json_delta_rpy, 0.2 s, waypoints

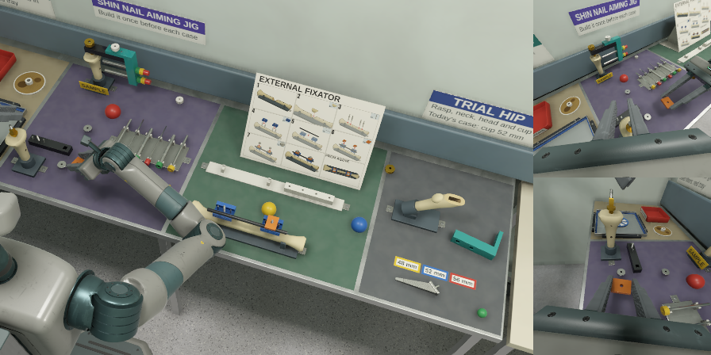R 565 170 94, 18 74 -65, 97 -24 0, 43. L 586 353 233, 68 -36 -64, -47 -88 0, 25. Base. Camera -305 -627 1635, 54 12 -83, 29 -95 6

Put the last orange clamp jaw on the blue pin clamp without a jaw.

{"right": {"position": {"x": -0.1, "y": -0.7, "z": 43.9}, "rotation": {"roll": 0.0, "pitch": 0.0, "yaw": 0.1}, "grip": 0.26}, "left": {"position": {"x": -0.1, "y": 0.0, "z": 0.0}}, "base": {"forward": -0.2, "left": 0.1, "turn_left": 0.0}}
